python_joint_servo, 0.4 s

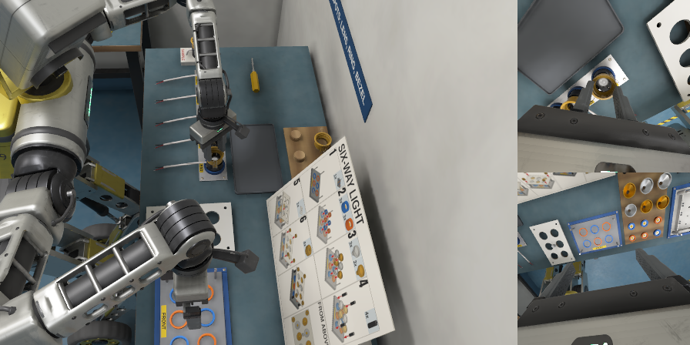R joints 14 111 9 114 -61 102 -153, 299 -390 310, 0 0 -100, 0 -100 0, 110. L joints 97 26 -109 114 88 -71 35, 362 58 74, 3 -3 -100, -79 -61 0, 36. Torso joints 336. Base. Camera 318 -680 1081, 12 55 -83, 99 -11 7
right.servo_j([0.245, 1.933, 0.160, 1.998, -1.067, 1.780, -2.677])
right.gripper.move(0.110)
left.servo_j([1.690, 0.462, -1.901, 1.997, 1.531, -1.246, 0.618])
left.gripper.move(0.036)
torso.move(0.336)
base.move(0.000, 0.000, 0.000)

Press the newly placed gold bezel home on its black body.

right.servo_j([0.239, 1.938, 0.166, 1.993, -1.063, 1.779, -2.679])
left.servo_j([1.717, 0.494, -1.831, 1.919, 1.582, -1.258, 0.497])
left.gripper.move(0.060)
